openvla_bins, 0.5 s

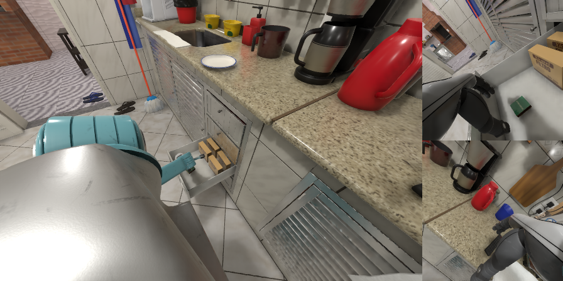R 254 -65 132, -1 67 74, 86 -37 35, 96, tips 15 -12 123, 21 106 124, 4 106 125. L -156 148 866, 7 62 78, 67 55 -50, 70, tips 15 -5 124, 21 -89 125, 4 -90 125. Camera 854, 0 -67 -74

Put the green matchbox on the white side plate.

126 135 134 128 130 127 255 128 128 128 128 128 128 128 128 128 130 134 136 129 129 127 185 128 128 128 128 128 128 128 128 128
